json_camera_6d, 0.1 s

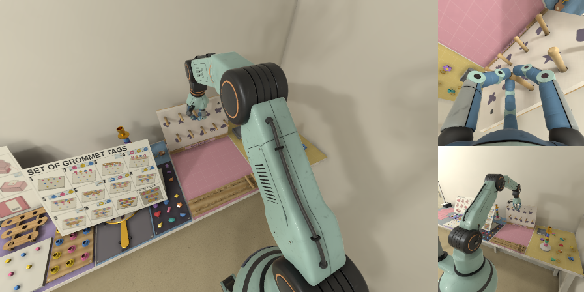R -102 -141 802, -10 51 85, -66 -68 33, 8, tips 0 -9 144, 13 5 145, -13 5 145. Base. Head -25 47. Camera 1562, 0 -68 -73
{"arm": {"position": [-0.102, -0.141, 0.802], "rotation": [-0.746, 0.528, -0.407, -0.659, -0.676, 0.330], "gripper": 0.008, "thumb": [0.000, -0.009, 0.144], "index": [0.013, 0.005, 0.145], "middle": [-0.013, 0.005, 0.145]}, "base": [0.000, 0.000, 0.000], "head": [-0.436, 0.821]}

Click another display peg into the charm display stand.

{"arm": {"position": [-0.103, -0.143, 0.804], "rotation": [-0.746, 0.528, -0.407, -0.659, -0.676, 0.330], "gripper": 0.000, "thumb": [0.000, -0.002, 0.140], "index": [-0.005, 0.000, 0.135], "middle": [0.005, -0.002, 0.135]}, "base": [0.000, 0.000, 0.000], "head": [-0.436, 0.821]}
